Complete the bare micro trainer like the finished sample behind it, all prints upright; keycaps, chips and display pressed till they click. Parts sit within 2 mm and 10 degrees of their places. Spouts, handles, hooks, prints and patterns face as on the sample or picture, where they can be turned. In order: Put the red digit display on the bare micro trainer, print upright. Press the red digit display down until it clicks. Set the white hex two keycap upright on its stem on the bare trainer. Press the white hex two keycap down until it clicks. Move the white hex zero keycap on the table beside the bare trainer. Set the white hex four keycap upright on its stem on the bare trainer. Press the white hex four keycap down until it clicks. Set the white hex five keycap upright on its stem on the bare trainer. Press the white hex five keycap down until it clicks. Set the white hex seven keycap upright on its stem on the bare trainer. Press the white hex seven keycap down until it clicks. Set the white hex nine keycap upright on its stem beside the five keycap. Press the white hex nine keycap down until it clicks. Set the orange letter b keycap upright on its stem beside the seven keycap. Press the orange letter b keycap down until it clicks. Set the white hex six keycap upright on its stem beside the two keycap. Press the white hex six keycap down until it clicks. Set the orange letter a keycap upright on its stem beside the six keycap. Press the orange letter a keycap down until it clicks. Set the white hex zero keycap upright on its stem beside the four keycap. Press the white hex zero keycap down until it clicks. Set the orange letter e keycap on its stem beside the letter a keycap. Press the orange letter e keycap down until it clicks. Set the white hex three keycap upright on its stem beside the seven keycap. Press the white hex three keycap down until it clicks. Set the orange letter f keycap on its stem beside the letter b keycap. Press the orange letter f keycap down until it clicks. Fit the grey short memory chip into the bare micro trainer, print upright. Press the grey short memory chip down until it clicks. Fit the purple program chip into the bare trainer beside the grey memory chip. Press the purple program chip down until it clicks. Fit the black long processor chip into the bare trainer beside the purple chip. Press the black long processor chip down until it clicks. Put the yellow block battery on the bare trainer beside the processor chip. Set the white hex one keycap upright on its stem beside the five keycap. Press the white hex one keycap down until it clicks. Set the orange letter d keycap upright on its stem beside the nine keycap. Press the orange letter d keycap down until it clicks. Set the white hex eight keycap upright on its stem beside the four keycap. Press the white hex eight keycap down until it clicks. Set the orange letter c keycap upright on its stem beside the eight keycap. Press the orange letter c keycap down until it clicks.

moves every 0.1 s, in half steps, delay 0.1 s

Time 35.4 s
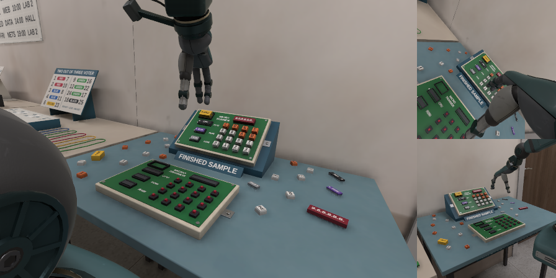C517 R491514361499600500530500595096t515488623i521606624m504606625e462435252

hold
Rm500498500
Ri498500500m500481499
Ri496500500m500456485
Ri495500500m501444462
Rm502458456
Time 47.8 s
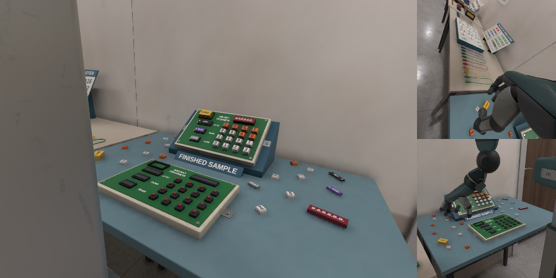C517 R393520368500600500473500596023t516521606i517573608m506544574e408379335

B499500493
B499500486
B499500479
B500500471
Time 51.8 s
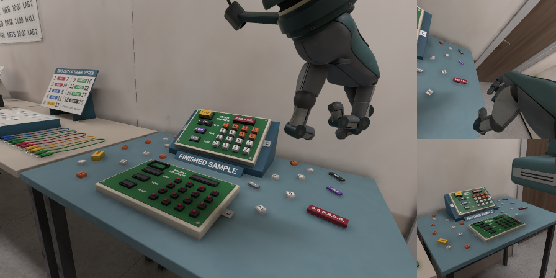C517 R535520310500600500597500526023t516521606i517573608m506544574e503379298

R507500508504502497500 B500500500
R518500518506502496500
R534500532511504492500
R547500545515506487500
R565500560522508482500
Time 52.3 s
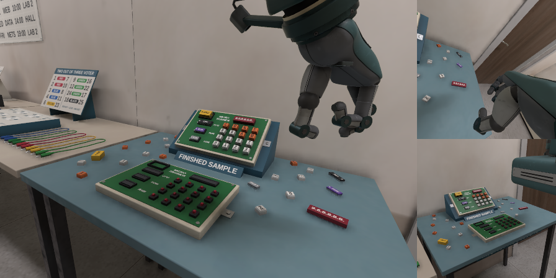C517 R538520314503600504597496524023t516521606i517573608m506544574e504380299

R576502572527510480500
R580508578531510482500
R579516576530510483500
R565530562523506489500
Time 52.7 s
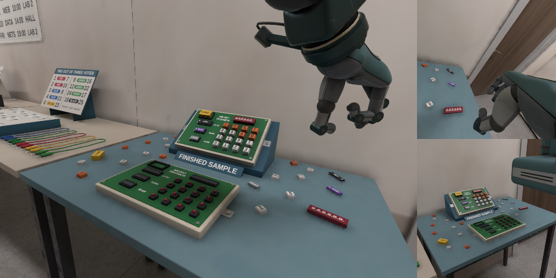C517 R553520328516597521597481516023t516521606i517573608m506544574e508388305

R547542545512502493500
R528540529506500496500
R515530516
R505514507501500498500
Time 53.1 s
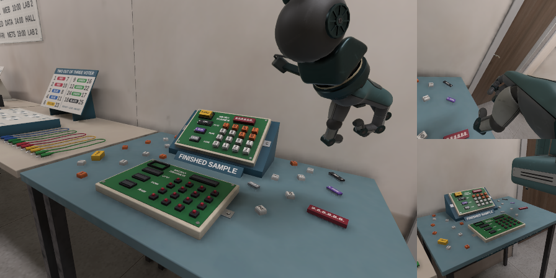C517 R564526338521593530596474511023t516521606i517573608m506544574e514399311

R502506501
hold
hold
hold
R499510502491494500500t501499501i500501500
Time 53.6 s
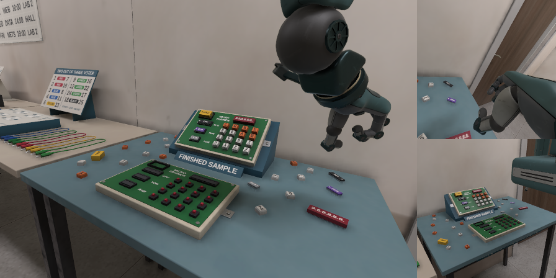C517 R565529339522592531596473511023t516521606i517573608m506544574e515402311

R501524503479484499500
R502546505461470497500t500499500
R501566507446456496500
R500586509433440497500
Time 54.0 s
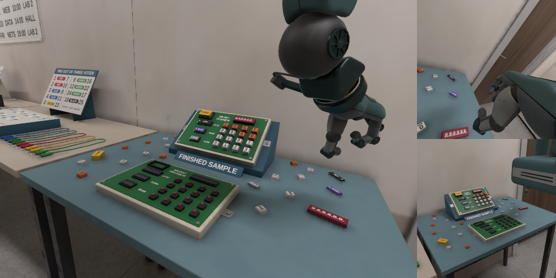C517 R565534339520596520594475525024t517520607i517574608m506544574e516404313

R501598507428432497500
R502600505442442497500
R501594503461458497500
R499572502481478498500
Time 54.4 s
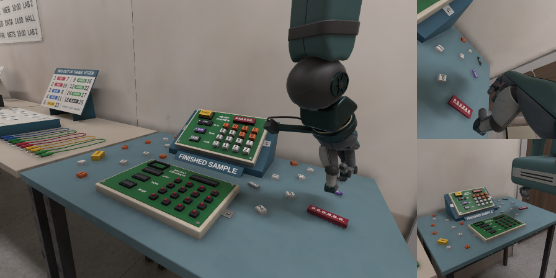C517 R566553339522596484573494568024t516520606i517574608m506544574e519417317

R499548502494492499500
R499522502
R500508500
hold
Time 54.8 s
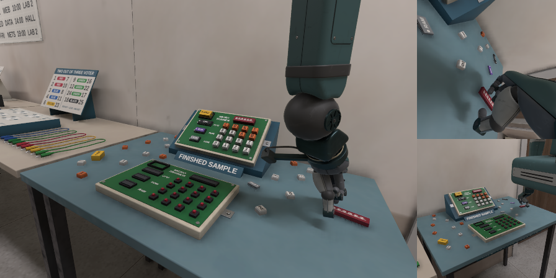C517 R566564339524595478565500576024t516520606i517574608m506544574e520427318

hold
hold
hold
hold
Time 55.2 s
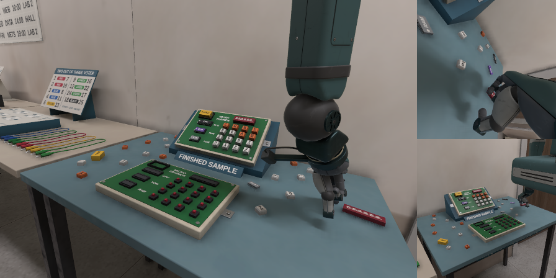C517 R566564339525595478566500575024t516520606i517574608m506544574e520427318

R500496500
R500492500
R500484500
R498474499
R498466499
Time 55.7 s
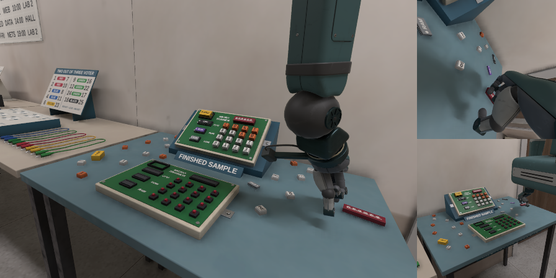C517 R566563339525595479566500575024t516520606i517574608m506544574e520425318

R500476500
R500490500
hold
hold
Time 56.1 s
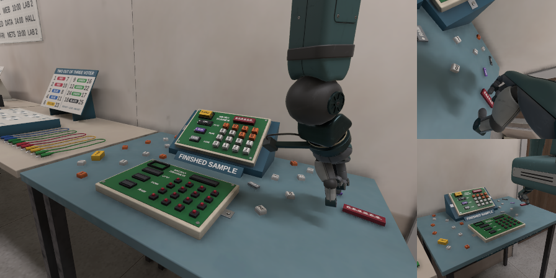C517 R566558339525595479566500575024t516520606i517574608m506544574e519421318

hold
Rt500498500i500501499
hold
Ri500501500
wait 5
R513500502t500501500i500499500
R528500502t500503500i500496499m500500498
R553500505498502499500t500501500i500499500m500499500
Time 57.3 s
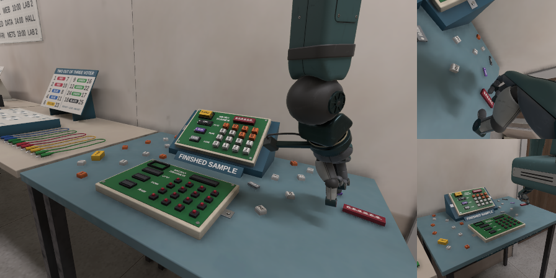C517 R567558339525595478566500575027t516518606i517575608m506544574e520421318

R573502510t500503499i500496499m500500499
R581510512499502497500t500500501i500501500m500500501
R574518509t500499500
R548524505501502498500i500502501
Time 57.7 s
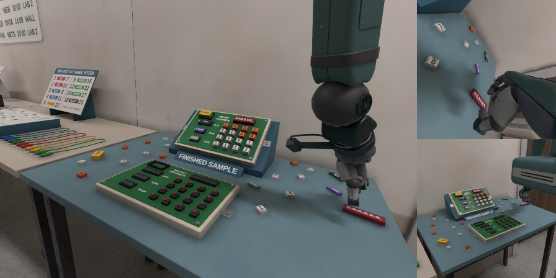C517 R580559341525594477567501575022t516521606i517572607m506544573e521426316

R523526502t500499500
R506518501
hold
hold
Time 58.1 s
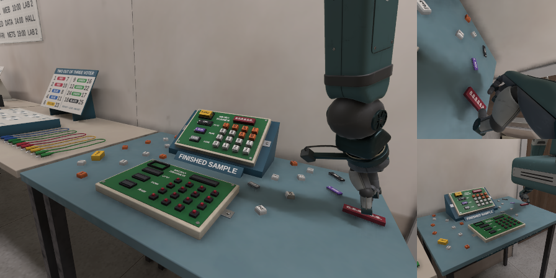C517 R586564342525594477567500574025t516519606i517574608m506544574e522433315

R497500501500500500500
hold
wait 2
R500502500
R500506500497496496500
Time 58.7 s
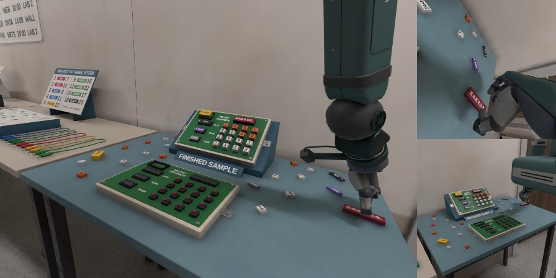C517 R586564342525594477567500574025t516519607i517574608m506544574e522433316

R499510502495492496500
R497512501495492496500
R496514500495494496500
R498514499497494496500
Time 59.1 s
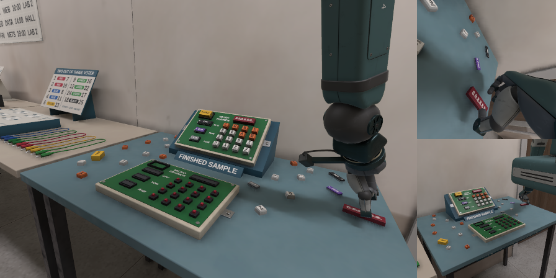C517 R586565342528593476565500576025t516519607i517574608m506544574e522434316

R500512500497496496500
R500512500
R499512502
R499512502
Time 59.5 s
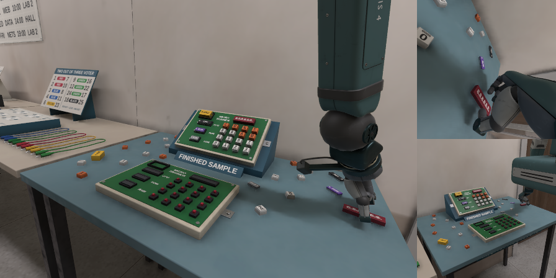C517 R586568342531592475562500578025t516519607i517574608m506544574e522437316

R500512500
R498512499
R500512500
R500510500
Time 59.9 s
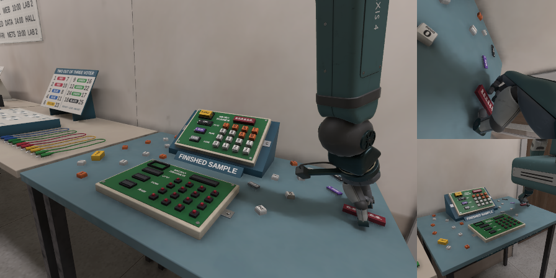C517 R586570342531592475562500578025t516519607i517574608m506544574e522440316

R500500500500500500500
hold
hold
hold
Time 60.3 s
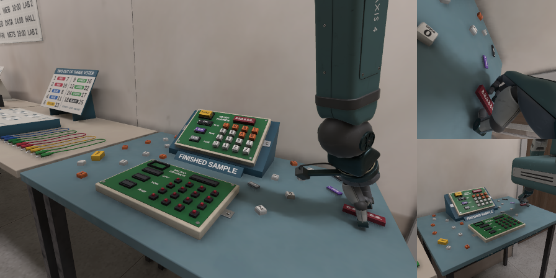C517 R586571342531592475562500578024t516519606i517574607m506544574e522440316

hold
Ri499501500
Rt500501500i499499500
R499498497t501504500i501495500
R497494496
R497492496i501495500
R499494497t500503500i500495500
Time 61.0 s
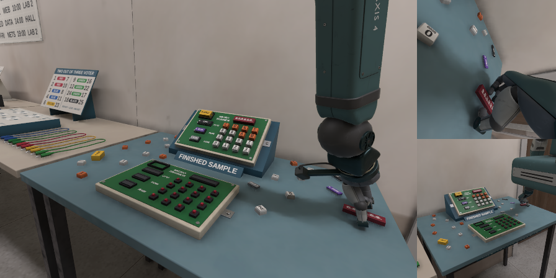C517 R586570342531592475562500578020t517522606i517570607m506544574e522439316

Rt500503500i500495500
Rt500503500i500495500
Rt501503500i501495500
Rt501503500i501495500
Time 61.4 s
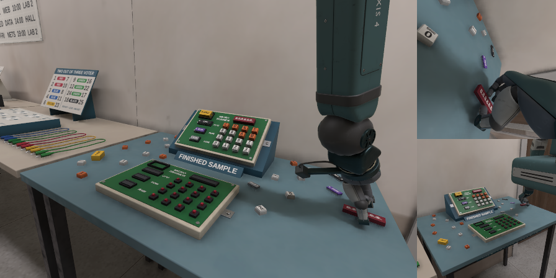C517 R586569341531592475562500578014t517526607i518565608m506544574e522438316

Rt500503500i500495500
Rt500499500i500500499
R500500500502506505500i500501499m500500499
R500502500508514511500t500499499
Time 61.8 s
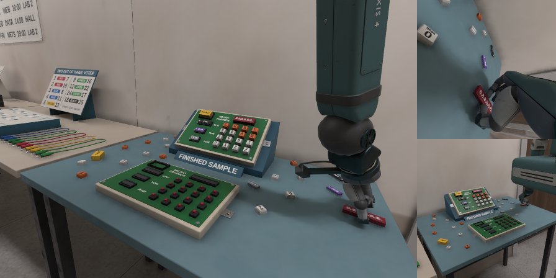C517 R586569341531592475562500578011t517527607i518562608m506544574e522438316

R501500498518528518500t500501499i500499500
R501500498528544525500m500500499
R503500499528546525500
R502500501523536518500
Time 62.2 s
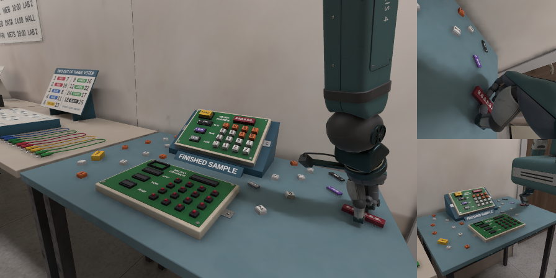C517 R585570342513598484579500562011t517527606i518562608m506544573e523438315

R500500500514522509500
hold
hold
R500498500500500500500
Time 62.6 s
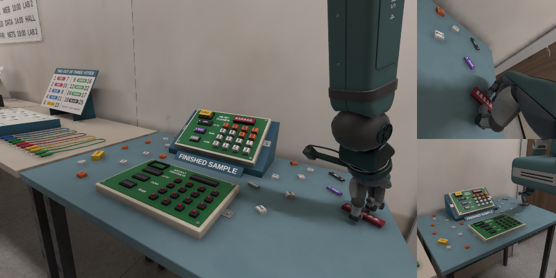C517 R585570342505599491586500550011t517527606i518562608m506544572e523438314

R496486500t500502500i500497499
R488470503t500505499i501495498m500500497
R472450509500496500500t500507498i501493497
R451440514499494502500m500500497
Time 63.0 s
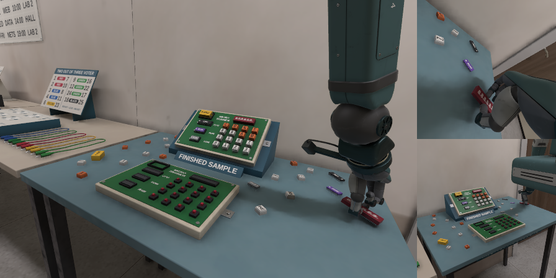C517 R583566342505599491586500551009t517529606i518562608m506544571e523435314

R416452522499490502500t501507497i502491496m500500497
R386474530502486501500m500500497
R368490534502484501500t500506497m500500497
R365498537501482503500
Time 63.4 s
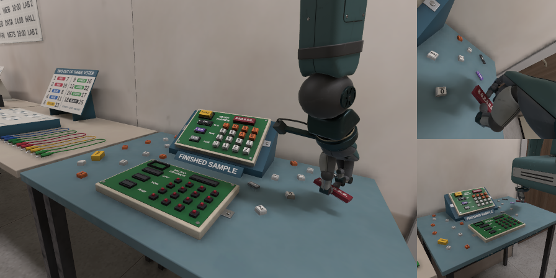C517 R565558347506599492582500557009t518529607i519562608m506544567e519421319

R362500538501480503500m500500497
R362500538501478503500
R362502538501476503500
R362502538501474503500m500501498
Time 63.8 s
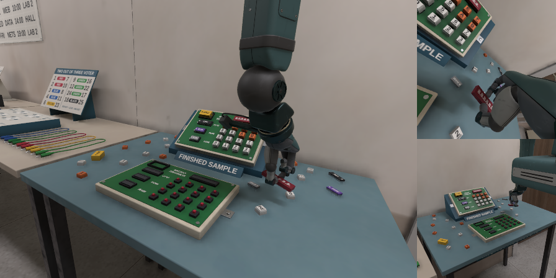C517 R538557354506600493573500568008t518530607i519562608m506544564e512417329

R363500541501472503500
R366500540501472503500
R379502535501472503500
R400504528501476503500
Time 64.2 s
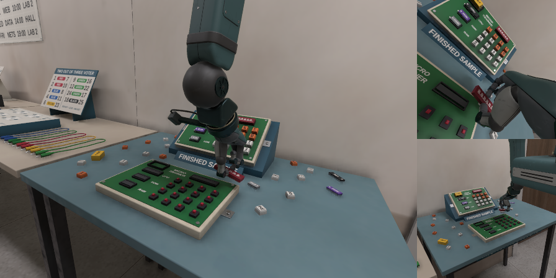C517 R514557360506600495560500580009t518530607i519562608m506545563e501416342

R435514520502484501500
R466524510
R487520505
hold
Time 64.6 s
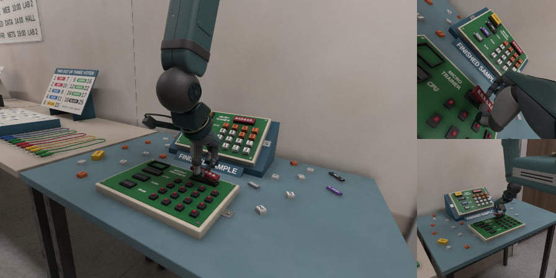C517 R499561364506600496550500587009t518530607i519562608m506545562e493420350

hold
R499500502500500500500
R500500500
R500500500
hold
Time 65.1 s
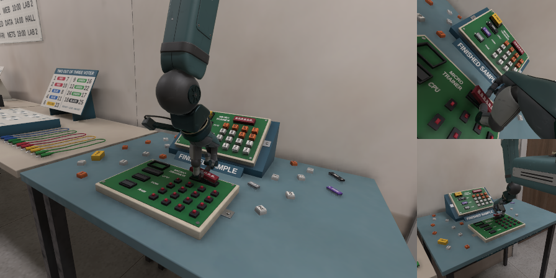C517 R499561364506600496550500587009t518530607i519562608m506545562e492421350

hold
R501504498498496499500
R499508497497494496500
R499510497
R498508499
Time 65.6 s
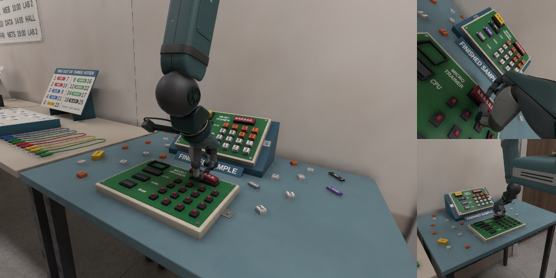C517 R499562364508600495548500588009t518530607i519562608m506545562e493422350

R500508500
R498508499
R500504500
R502502501
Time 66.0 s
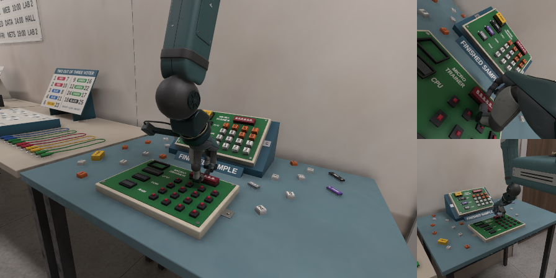C517 R499563364508600496548500588009t518530607i519562608m506545562e493423351

hold
hold
hold
R497500501t499503499i500495498
R496498500500498500500t500501500i500499500
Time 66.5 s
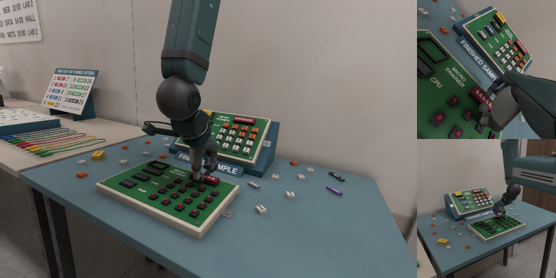C517 R499563364508600495548500588009t518530607i519562608m506545562e493423350

R496492500t500498500i500502500
R498486499t500495501i500504500
R498478499t499493500i499507499m500499503
R499474497499500502500m500499507
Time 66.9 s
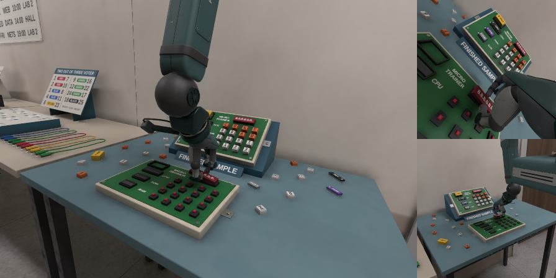C517 R499562364508600495547500588014t518527608i518565609m506545563e492422350

R494482488493500505500t499498499m500499509
R490496480486502511500t500501499i500501500
R488504474482502514500m500500505
R490506475483502512500i500499500
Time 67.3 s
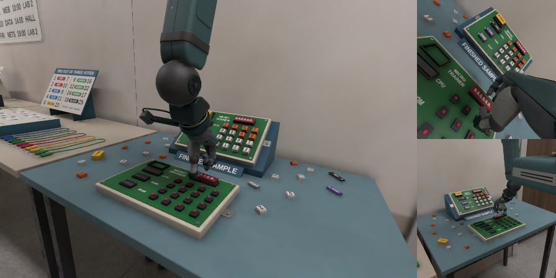C517 R497559361503599489548508588018t517524607i517570608m506543571e492417349

R494508484m500500502
R498512495496500503500
R500518500
R500524500
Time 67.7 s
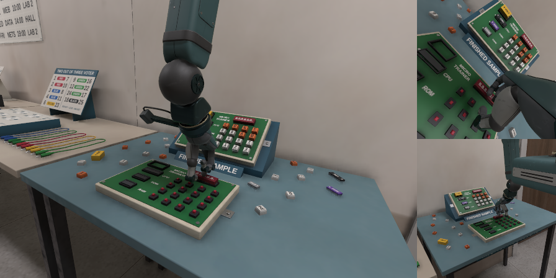C517 R496561358499599483548515587017t517524606i517569608m506543574e492416349

R499528497
R497532496i499503503
R496530494i499505505
Ri498507508
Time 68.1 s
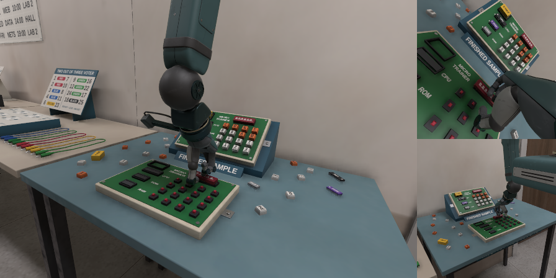C517 R496562359500599485548513587015t517524606i518565602m506543574e493419350

Ri498509509
Ri497510510
R499524488492498503500i497511511
Ri497512512
Ri497513512
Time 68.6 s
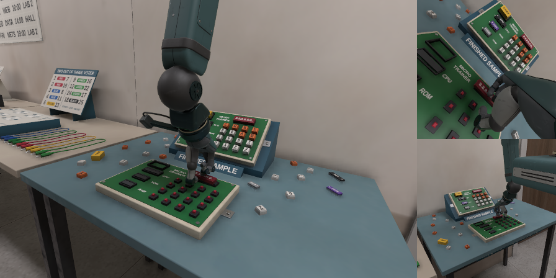C517 R496562360500599486548512587015t517524606i518565602m506543574e492419350

R501524489i497514512
R501510489i497515511
R503494490i497515510
R510492489494502504500i497514507
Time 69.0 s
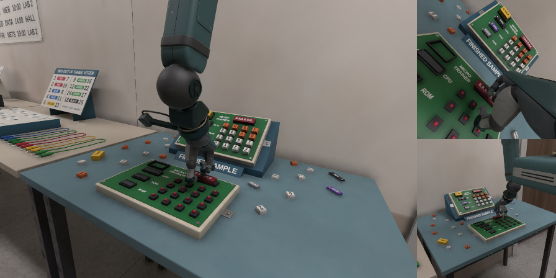C517 R495561359500599486548513587016t517524606i517567607m506543574e492418350

R514494489
R512498493
R506500496497500501500i500504501
Ri500501499
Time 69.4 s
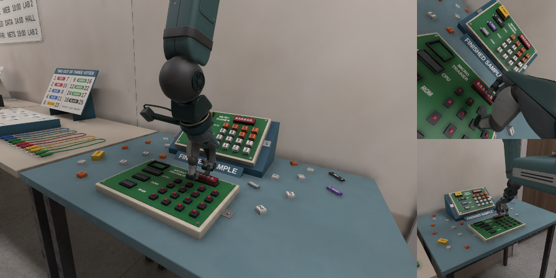C517 R496559358499599483549515586021t517524606i515576613m506543574e493415348

Ri500500499
Ri500498498
R503502499i501496498
R501506498i501494497
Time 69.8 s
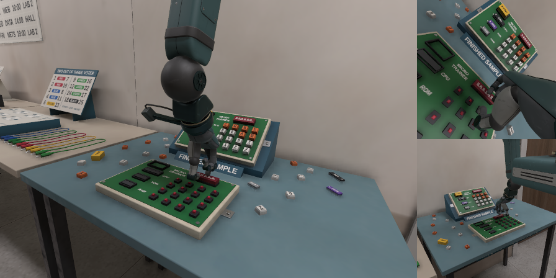C517 R497559358499598483549516586021t517524606i516577611m506543574e493415348

R500510500i501495497
R500518500
R500524500
R499528497i500500501
